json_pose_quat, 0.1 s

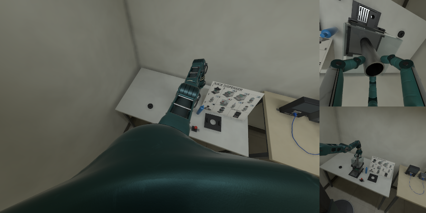R 561 -312 320, 21 20 -96, 65 71 29, 44, tips 0 -29 151, 26 15 151, -27 16 152. Base. Camera 94 -9 992, 47 -7 -88, -15 -99 0
{"arm": {"position": [0.561, -0.312, 0.320], "rotation": [0.060, 0.360, 0.921, 0.132], "gripper": 0.044, "thumb": [0.000, -0.029, 0.151], "index": [0.026, 0.015, 0.151], "middle": [-0.027, 0.016, 0.152]}, "base": [0.000, 0.000, 0.000]}

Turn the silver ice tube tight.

{"arm": {"position": [0.561, -0.312, 0.321], "rotation": [0.092, 0.590, 0.794, 0.116], "gripper": 0.030, "thumb": [0.000, -0.013, 0.145], "index": [0.004, 0.003, 0.141], "middle": [-0.003, 0.002, 0.141]}}
